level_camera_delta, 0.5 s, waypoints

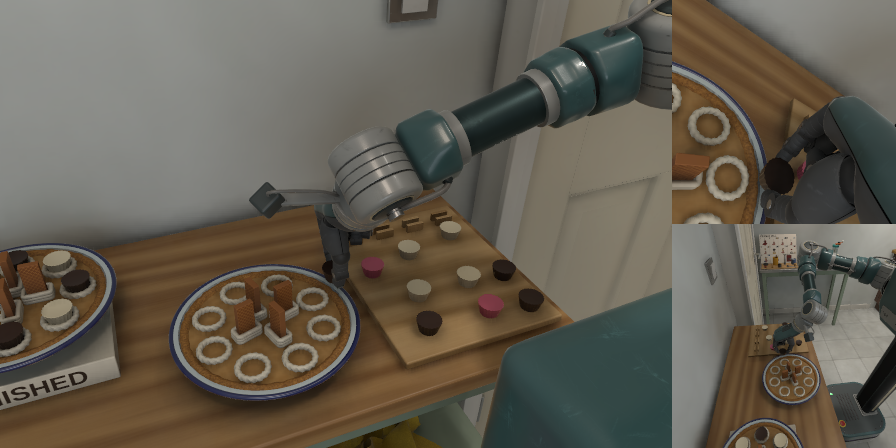R 1 454 578, 0 100 4, -21 -3 98, 15, tips 15 25 124, 16 65 126, 7 45 63, -10 42 57, -22 42 51. Base. Camera 528, 0 56 83, 100 0 0

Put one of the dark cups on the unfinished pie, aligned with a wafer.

R471505484500507500486t501512497i502488497m500500500r499501499l500500500 B500500500
